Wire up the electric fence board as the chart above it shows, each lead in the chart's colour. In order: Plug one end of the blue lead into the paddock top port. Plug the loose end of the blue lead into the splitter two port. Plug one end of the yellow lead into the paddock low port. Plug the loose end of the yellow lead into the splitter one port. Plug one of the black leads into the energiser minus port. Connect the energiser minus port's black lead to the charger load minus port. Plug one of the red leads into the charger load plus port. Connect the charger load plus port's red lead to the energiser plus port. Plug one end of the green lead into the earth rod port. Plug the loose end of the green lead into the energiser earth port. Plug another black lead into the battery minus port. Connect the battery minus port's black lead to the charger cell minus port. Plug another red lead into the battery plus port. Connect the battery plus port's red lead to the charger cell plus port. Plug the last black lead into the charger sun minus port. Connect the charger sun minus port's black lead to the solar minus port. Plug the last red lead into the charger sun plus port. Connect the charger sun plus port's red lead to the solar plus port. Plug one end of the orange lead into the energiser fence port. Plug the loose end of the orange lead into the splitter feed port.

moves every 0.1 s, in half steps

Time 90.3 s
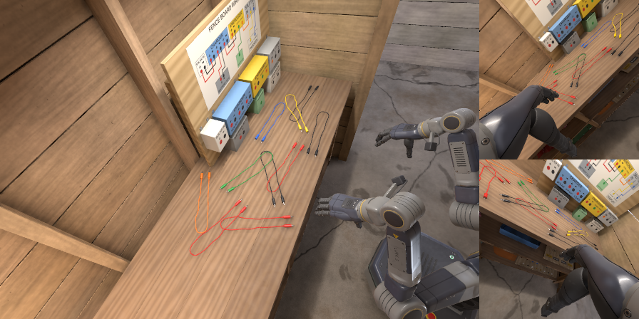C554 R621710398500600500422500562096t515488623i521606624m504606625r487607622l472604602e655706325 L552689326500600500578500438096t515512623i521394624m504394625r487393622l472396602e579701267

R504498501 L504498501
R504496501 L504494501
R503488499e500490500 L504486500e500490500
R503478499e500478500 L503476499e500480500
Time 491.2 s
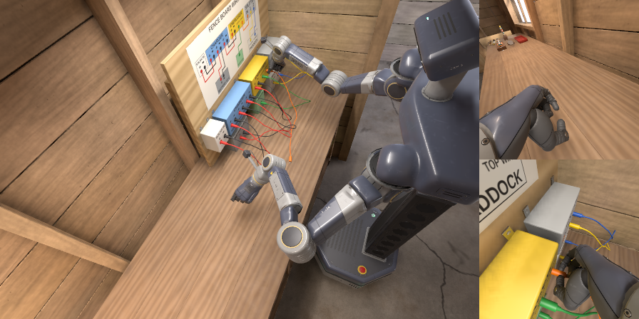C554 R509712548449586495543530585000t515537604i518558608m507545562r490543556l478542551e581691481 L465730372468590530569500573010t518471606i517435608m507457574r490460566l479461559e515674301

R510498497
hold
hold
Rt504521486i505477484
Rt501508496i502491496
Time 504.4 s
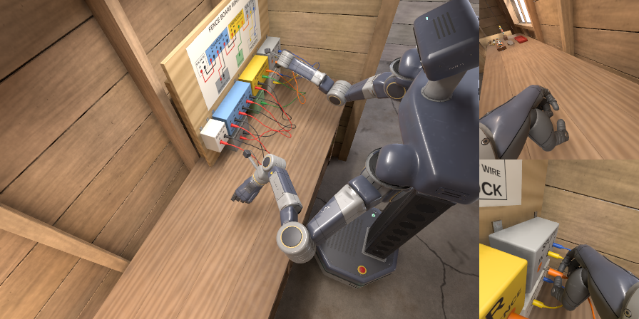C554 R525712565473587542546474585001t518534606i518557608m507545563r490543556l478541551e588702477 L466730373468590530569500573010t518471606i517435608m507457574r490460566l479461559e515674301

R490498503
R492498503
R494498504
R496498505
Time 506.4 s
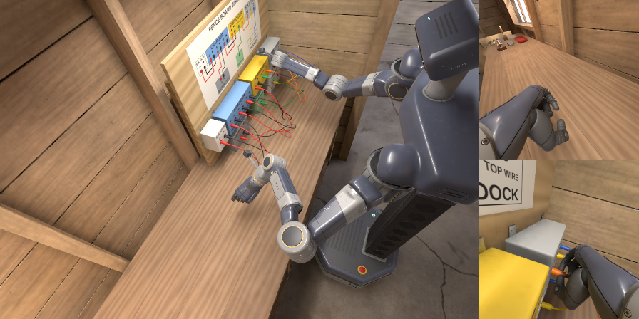C554 R519712568474587542547474584000t515539605i518559608m507545563r490543556l479541551e582695479 L466730373468590530569500572010t518471606i517435608m507457574r490460566l479461559e515674301

R496498499
R507498499
R512498498
R513496499
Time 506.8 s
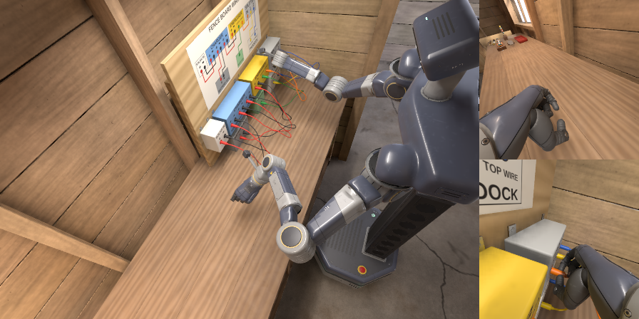C554 R520712568473587542546474585000t516538605i518559608m507545563r490543556l479541551e583697478 L465730372468590530569500573010t518471606i517435608m507457574r490460566l479461559e515674301

R512496498t508523484i507473480m500501499l500501500
Rt507519487i506476483r499501499l500501499
Rt506519488i505477484
Rt506522485i506476482
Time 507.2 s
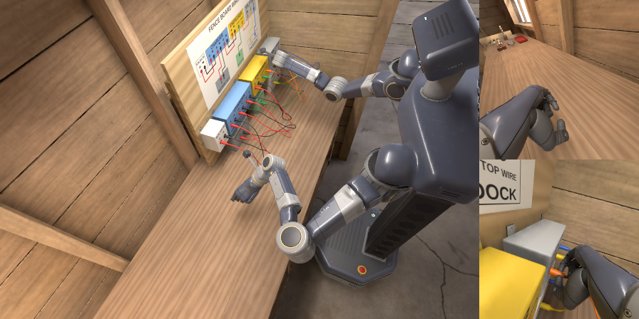C554 R520712568474587541546474585000t517536606i519557608m507546562r490544555l478542550e584697478 L465730372468590530569500573010t518471606i517435608m507457574r490460566l479461559e515674301

R503498497500500500500t506526481i507474479
Rm500500501r500499500l500499501
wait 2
Rt506522485i506477483
Rt502510495i502489494
Rt500499500i500500501
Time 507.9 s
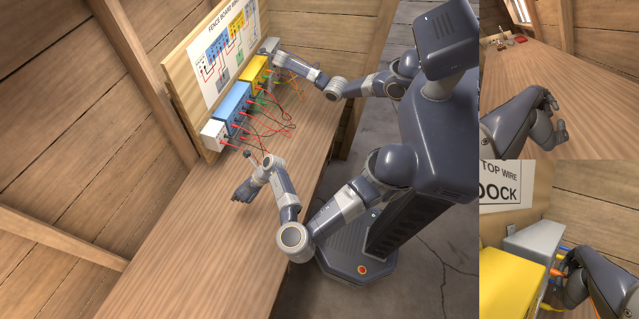C554 R520712568474587541545473585000t517536606i518557608m507546563r490543555l478542551e584697479 L465730373468590530569500573010t518471606i517435608m507457574r490460566l479461559e515674301

Rt500498500i500502500
Rt500497500i500503499
Rt500496501i500503499
Rt500495500i499505499m500499504r500500503l500500501
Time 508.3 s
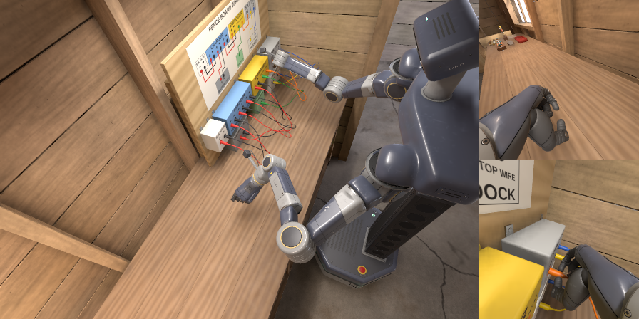C554 R521712568474587541546474585005t517533606i518560608m507546563r490543555l478542551e584697479 L466730372468590530569500573010t518471606i517435608m507457574r490460566l479461559e515674301

Rt500497500m500498507r500499504l501498506
Rt500500499i499502500m500498507r500498507l501499504
Rt500501500m499499507r500499503l501497504
Ri500499500r500500502l501499503
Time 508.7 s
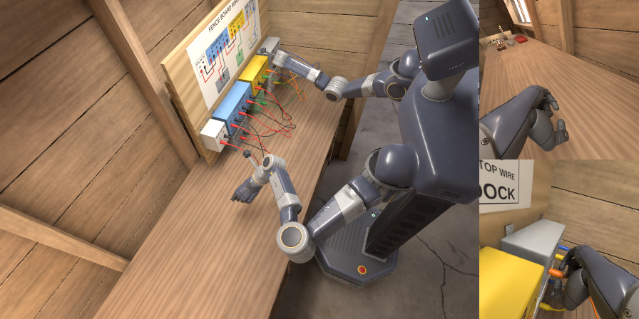C554 R521712568474587541546474585008t517530606i518564608m507543571r490541561l478540555e584697479 L465730373468590530569500573010t518471606i517435608m507457574r490460566l479461559e515674301

R505494498m500500503r500500502l501499503
R508488497500502500500
R508482497r500500502l500500502
R504476495r500500502
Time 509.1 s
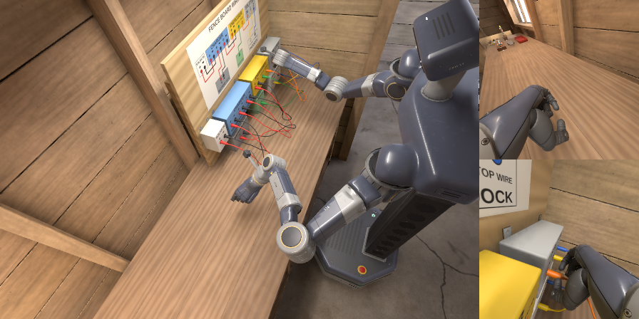C554 R521710567474587542547474584008t517531607i518563608m507543573r490541563l479539558e584697479 L465730373468590530569500573010t518471606i517435608m507457574r490460566l479461559e515674301

R511472500499498502500m500500501
R519468507
R525472519502496501500r500499501
R526480528502496501500
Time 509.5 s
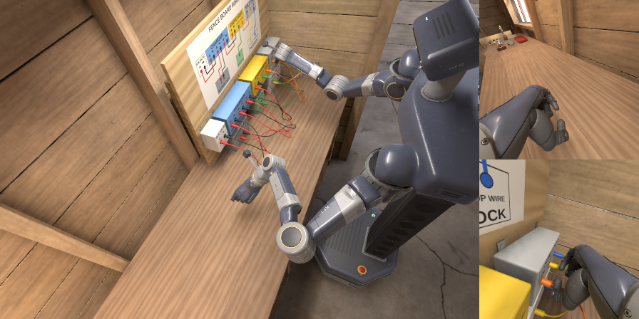C554 R524704569473587541545474585007t517531606i518563608m507543574r490541565l478539559e585697480 L465730372468590530569500573010t518471606i517435608m507457574r490460566l479461559e515674301

R526496532499496502500
R526506532499496502500
R521514523
R514518514
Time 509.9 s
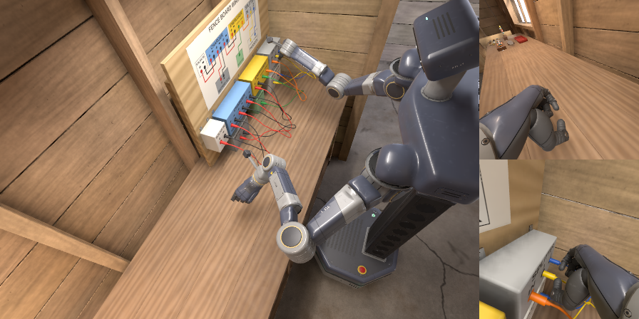C554 R529705576471587540543474586007t517531606i518563608m507543574r490540566l478539559e588696482 L466730373468590530569500573010t518471606i517435608m507457574r490460566l479461559e515674301

R510520508
R507522505
R505522504
R505518504
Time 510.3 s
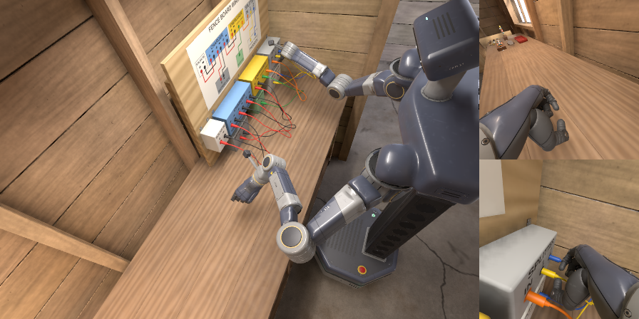C554 R530710578471587540543474586007t517531606i518563608m507543574r490540566l478539559e589698482 L465730373468590530569500573010t518471606i517435608m507457574r490460566l479461559e515674301

R506512502
R504506500
R503502499
hold
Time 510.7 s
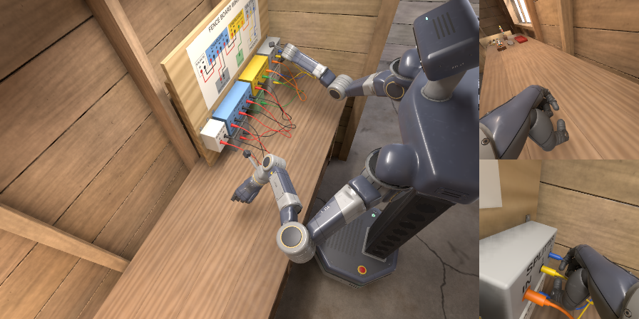C554 R530712578471587540543474586007t517531606i518563608m507543574r490540566l478539559e589698482 L466730373468590530569500573010t518471606i517435608m507457574r490460566l479461559e515674301

hold
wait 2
R501498496
R500496496
R499498497
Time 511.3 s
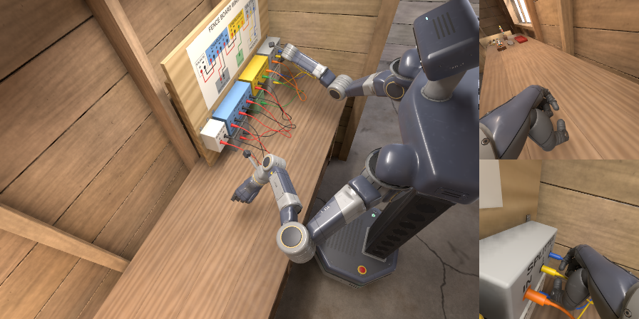C554 R530712578471587540543474586007t517531606i518563608m507543574r490540566l478539559e589698482 L466730373468590530569500573010t518471606i517435608m507457574r490460566l479461559e515674301

hold
hold
hold
Rt501505500i501495500
hold
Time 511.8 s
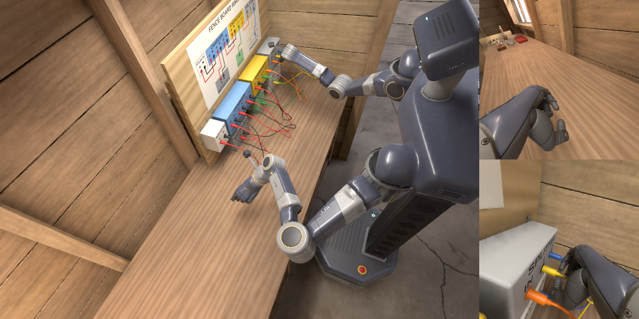C554 R530712578471587540543474586004t518533607i518561608m507543574r490540566l478539559e589698482 L466730373468590530569500573010t518471606i517435608m507457574r490460566l479461559e515674301

Rt500504500i501495500
Ri501495500
Ri500495500
Rt500501500i500495500
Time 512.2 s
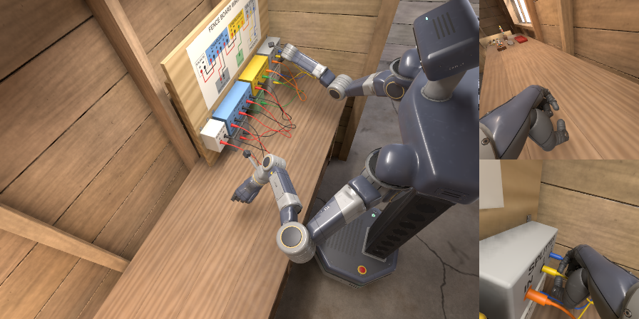C554 R530712578471587540543474586000t517536607i519555609m507543574r490540566l478539559e589698482 L466730373468590530569500573010t518471606i517435608m507457574r490460566l479461559e515674301

Rt500502500
Rt500504500i500500499
Rt501506497i502493496m500500499
Rt502514491i503485490m500500497r500500497l501501498
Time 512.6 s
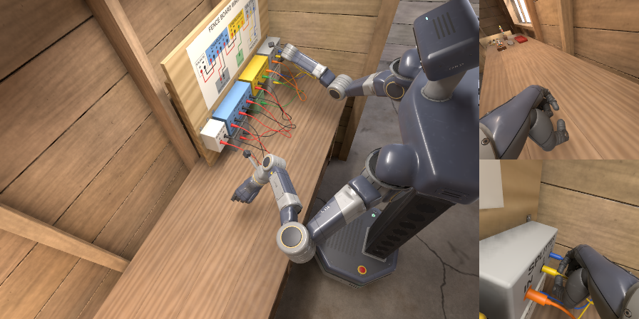C554 R530712578471587540543474586000t518538607i520554608m507543574r490540566l478539559e589698482 L466730373468590530569500573010t518471606i517435608m507457574r490460566l479461559e515674301

Rt503521485i505478484
Rt503521485i504479483m500500497r500500497l501501497
Ri504479484m500500497r500500497
Rm500500497l501500498
R501496498t503518488i504482487m500500497r500500497l500500498
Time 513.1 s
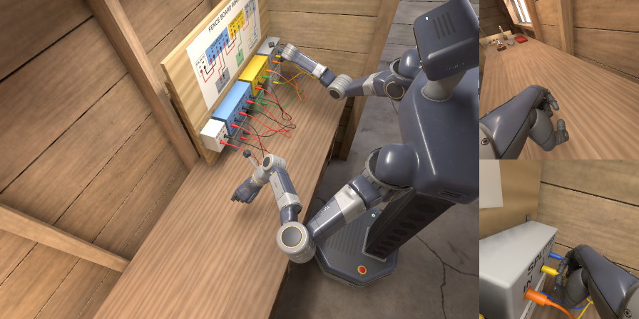C554 R530712578471587540543474586000t517539606i519552608m507543569r490540561l479540556e589698482 L466730373468590530569500573010t518471606i517435608m507457574r490460566l479461559e515674301

R498496499t502514491i503485490m500500497l500500498
R496496500t501511494i502488493m500500497r500501497l500500498
R493496501t502513492i503486491m500500497r500501497l500501498
R490496503t503516490i504484489m500500497l500501498
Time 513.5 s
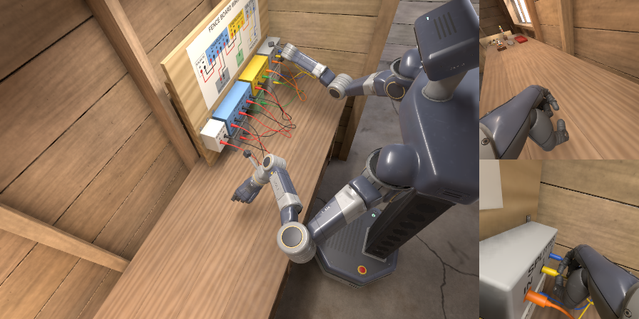C554 R530712579471587540544474586000t517538606i519552608m507543565r490541558l478540553e589697482 L466730372468590530569500573010t518471606i517435608m507457574r490460566l479461559e515674301

R486498503t503518489i504482487m500501498r500501498l500501498
R486496503t504520487i505481485
Rt504521485i505479483m500501499r500501499l500501499
Rm500501499r499502499
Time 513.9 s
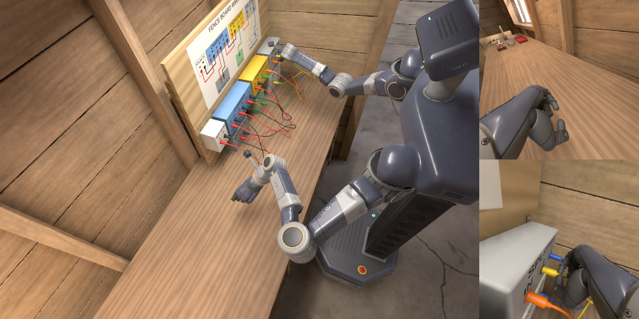C554 R530712579472587540544475586000t516538606i519552608m507544563r490542556l478541551e588696483 L466730372468590530569500572010t518471606i517435608m507457574r490460566l479461559e515674301

R489498500i505479484
R492498499
R494498498
R497498497
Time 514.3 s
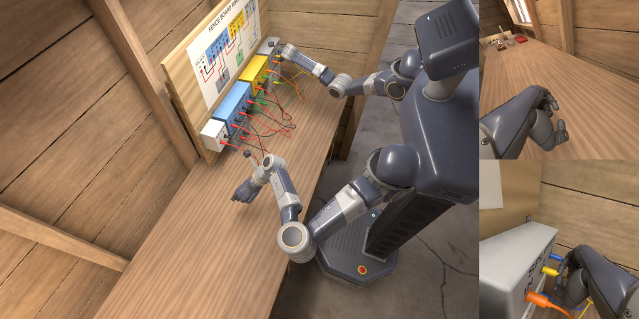C554 R530712579471587540544474586000t516538606i519552608m507545563r489543556l478542551e588697482 L466730373468590530569500573010t518471606i517435608m507457574r490460566l479461559e515674301

hold
hold
R497498497t504520486i505480485
R498498495t503511493i503490492m500500502r500499502l500499501
R500498496t502498500i500504498m500499507r501498506l500499504
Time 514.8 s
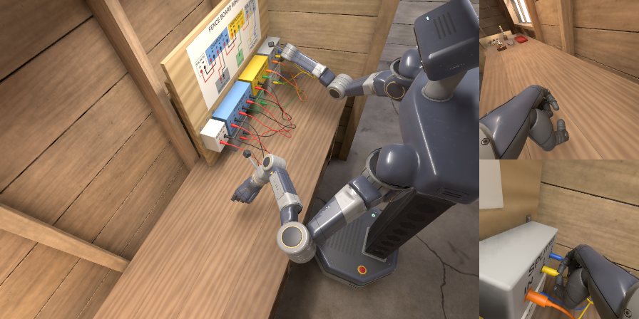C554 R530712578471587540543474586000t517538606i519552608m507545563r489543556l478542551e589698482 L466730373468590530569500573010t518471606i517435608m507457574r490460566l479461559e515674301

R500496496t501492501i499511500m499499510r501498509l501498508
R500492496t501491502i499511501r500498507
R502486494t500492501i499509501m500500505r500499505l501499504
R503478493t500498500i499503500m500500502
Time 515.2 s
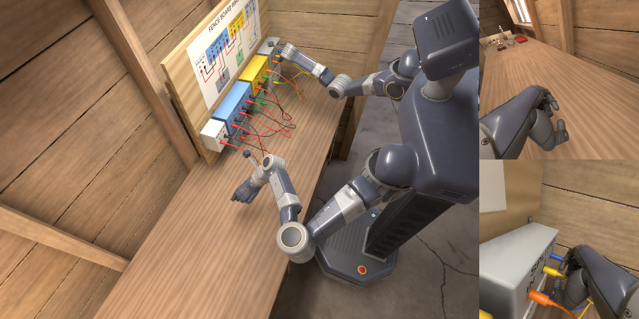C554 R529711578471587540543474586009t518530607i518564608m506544573r490540565l479539559e588697482 L465730372468590530569500573010t518471606i517435608m507457574r490460566l479461559e515674301

R504470489i499500500l500500501
R506462479i500499500m500500501
R505456467497498503500i500499500
R497458449491498505500
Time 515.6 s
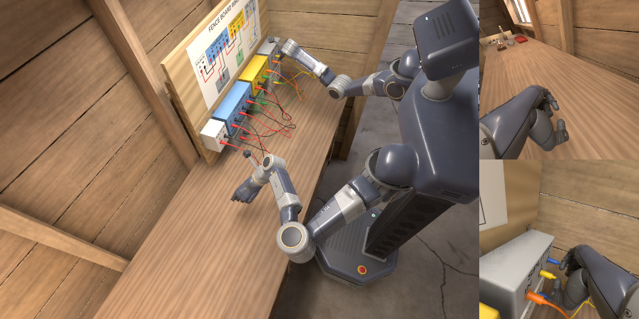C554 R530703574470587539543476587009t518530606i518564608m506544574r490540566l478539560e588698482 L466730373468590530569500573010t518471606i517435608m507457574r490460566l479461559e515674301

R488464433486500507500
R477474417482500508500
R468480407479500509500
R463486405479500509500e473496481
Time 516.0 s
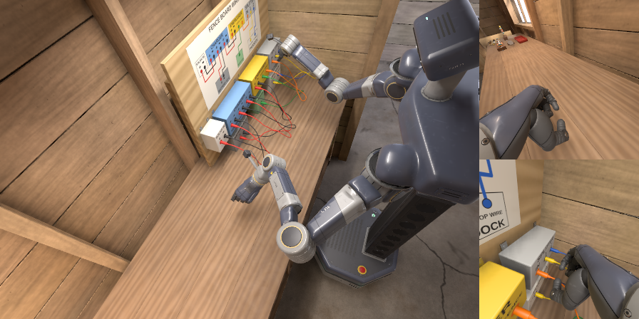C554 R525698556465589529544489589009t518530606i518564608m506544574r490540566l478539560e584699477 L466730372468590530569500573010t518471606i517435608m507457574r490460566l479461559e515674301

R460492406479500509500e473494481
R458496407478500511500
R456498407478500511500
R455500408479500509500
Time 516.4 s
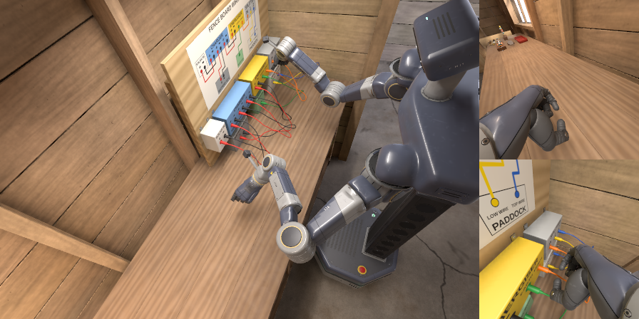C554 R516697536458589515544506590009t518530606i518564608m506544574r490540566l478539560e578699472 L465730372468590530569500573010t518471606i517435608m507457574r490460566l479461559e515674301

R455500408481500510500
R455500408481500510500
R454504410478500511500
R450510415478500511500
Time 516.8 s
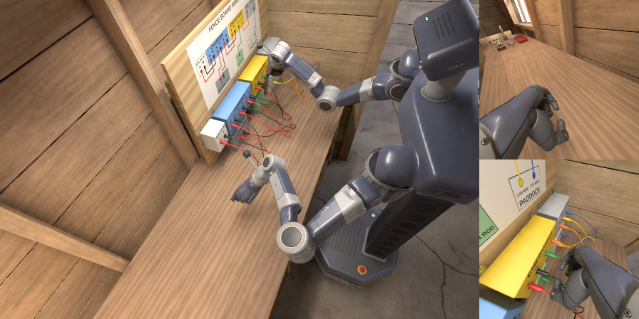C554 R505697515451587502543522587009t518530606i518564608m506544574r490540566l478539560e572698464 L465730372468590530569500573010t518471606i517435608m507457574r490460566l479461559e515674301

R448518421478500511500
R449526434481500510500
R457530452484500507500
R467534469490500504500
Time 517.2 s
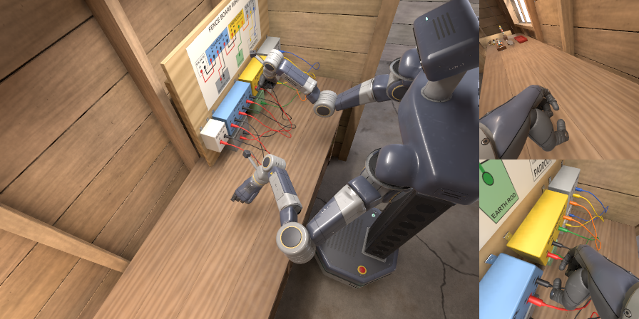C554 R494702500446584490542537583009t518530606i518564608m506544574r490540566l478539560e567697457 L465730372468590530569500573010t518471606i517435608m507457574r490460566l479461559e515674301

R479534483
R489532489
R497526490
R499522491
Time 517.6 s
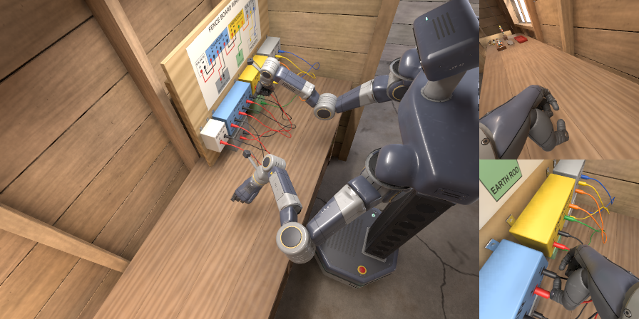C554 R490709497445583488541539582009t518530606i518564608m506544574r490540566l478539560e568699454 L465730372468590530569500573010t518471606i517435608m507457574r490460566l479461559e515674301

R500516494
R501510496
R501504498
hold
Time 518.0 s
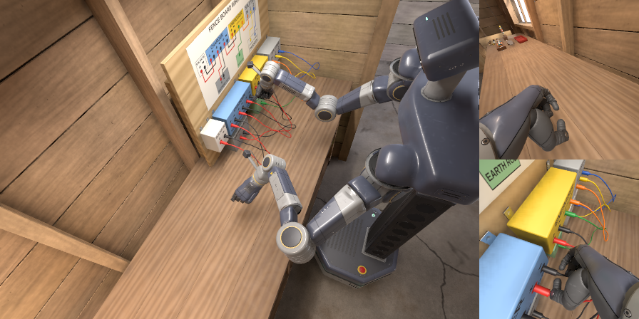C554 R489712496445583488541539582009t518530606i518564608m506544574r490540566l478539560e568700454 L465730372468590530569500573010t518471606i517435608m507457574r490460566l479461559e515674301

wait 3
R504500501
R506500502
hold
hold
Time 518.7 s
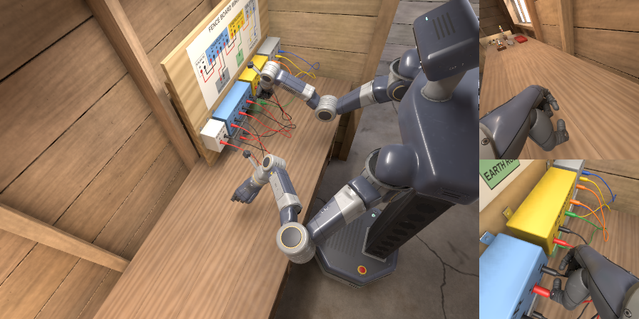C554 R490712496445583488541539582009t518530606i518564608m506544574r490540566l478539560e569701454 L465730372468590530569500573010t518471606i517435608m507457574r490460566l479461559e515674301

hold
Rt500504500i501495500
hold
Rt500504500i501495500
Ri500495500
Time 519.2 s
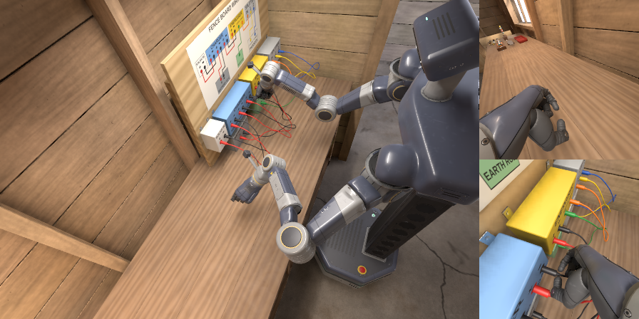C554 R490712496445583488541539582003t518534607i519559608m506544574r490540566l478539560e569701454 L465730372468590530569500573010t518471606i517435608m507457574r490460566l479461559e515674301

Rt500502500i500495500
Rt500502500i500495500
Rt500503500i501495500
Rt500501498i500497498
